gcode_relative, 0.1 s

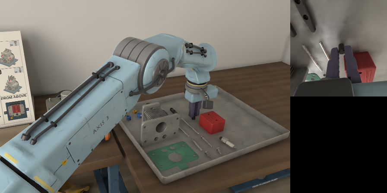R 449 -583 32, 0 0 -100, 9 -100 0, 11. Base. Camera -201 -146 507, 81 -33 -48, -36 -93 3

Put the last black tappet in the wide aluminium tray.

G91 G1 X0.0 Y0.0 Z0.0 A0.0 B0.0 C0.0 S25.8
